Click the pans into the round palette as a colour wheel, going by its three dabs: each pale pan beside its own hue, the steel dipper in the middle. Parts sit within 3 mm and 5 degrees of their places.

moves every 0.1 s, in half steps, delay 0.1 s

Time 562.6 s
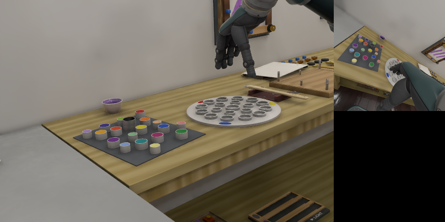C518 R533546450501600500458500591096t515488623i521606624m504606625r487607622l472604602e615534447

hold
B500503500
B501511500
B503523500
B504535500
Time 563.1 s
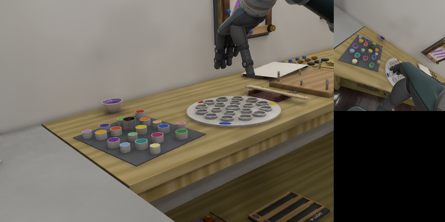C518 R531546449501600500458500591096t515488623i521606624m504606625r487607622l472604602e612534445

B505545500
B506553500
B507558500
B507560499
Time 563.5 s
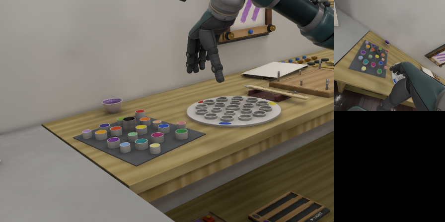C518 R511546443501600500458500591096t515488623i521606624m504606625r487607622l472604602e592534439

B506560499
B506557499
R501500498 B505552500
B505544500
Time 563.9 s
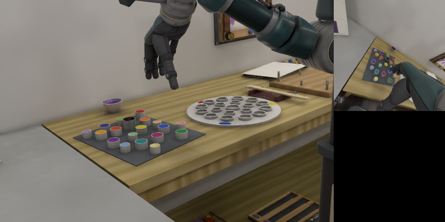C518 R488546435501600500458500591096t515488623i521606624m504606625r487607622l472604602e571534432

B504535500
B503524500
B501512500
hold
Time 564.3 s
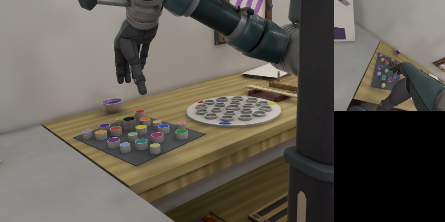C518 R478546432501600500458500591096t515488623i521606624m504606625r487607622l472604602e561534429

hold
hold
hold
hold
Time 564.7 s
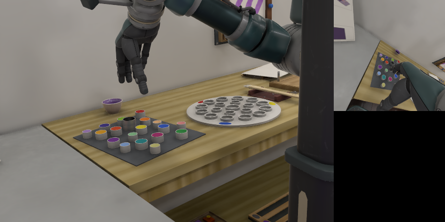C518 R479546432501600500458500591096t515488623i521606624m504606625r487607622l472604602e560534428

hold
hold
hold
hold
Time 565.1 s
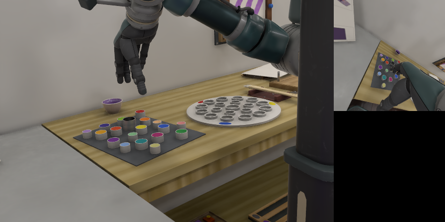C518 R478546432501600500458500591096t515488623i521606624m504606625r487607622l472604602e560534428

hold
Ri501500500r500487501l500497502
Ri502500500m501500500r500460494l502476507
Rm502500500r502439468l506444494
Ri502500500m502500500r503448451l507438465
Rr502474452l505460454
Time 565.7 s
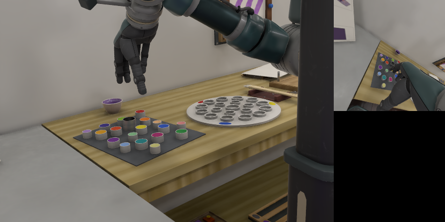C518 R478546432501600500458500591096t515488623i523605624m505606625r488554605l475563606e560534428

Rr501494473l502489463
Rl500500487
Rt500501500i500497501m500499500r500500497l500501494
R500502507t500506501i500490501m500493500
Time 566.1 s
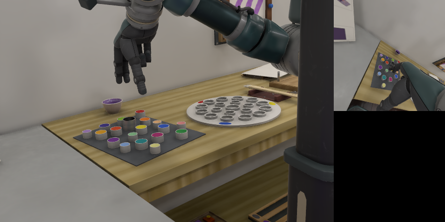C518 R478546432501600500458500591096t515488623i524605624m506606625r490540567l479538562e560534428

R499504518t500511501i500485501m500488500e499500525
R497506537500498500500t500515501i500488500m500488500e497500556
R495510555t500513501i500490500m500488500e497496584
R494514578500498500500t500512500i500489500m500488500e500492607
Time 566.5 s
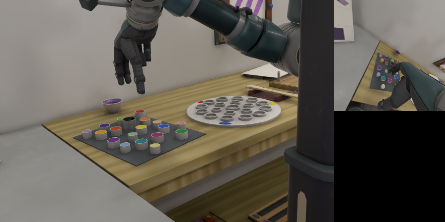C518 R478547435501600500458500591080t515498624i524591626m506596625r490540566l478539560e560534433

R492516593500496500500t500512500i500489500m500488500e503482625
R492518604t500511500i500489500m500488500e510474626
R493518607499498502500t500510500i500495500m500489500e518474601
R491520606499498502500t500503500i500495500m500495500e523476580
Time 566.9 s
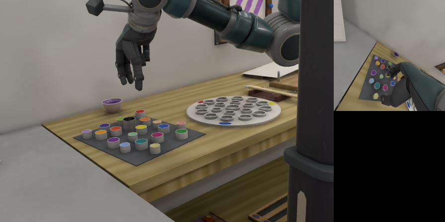C518 R477550456501600500456500590049t515514625i524577626m506579625r490540566l478539560e561530461

R491520603t500502500m500496500e523478564
R491520603502496501500e521480556
R491522603t501513498i499493499m500493498r500500498l501501499e519482546
R492524604502496501500t500502500i500500499m501500500r501500500l501500500e517482542
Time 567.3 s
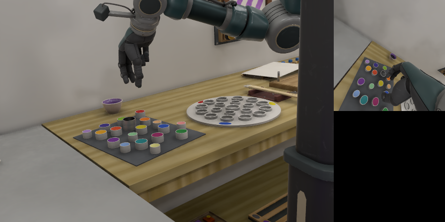C518 R475554475501600500455500589042t515517625i524574626m506574625r490540566l478539560e565526470

R492522604i500501500m500501500e512478539
R491524603500498500500m500503501r500500501
R492526602500498500500t500498500
R491530599
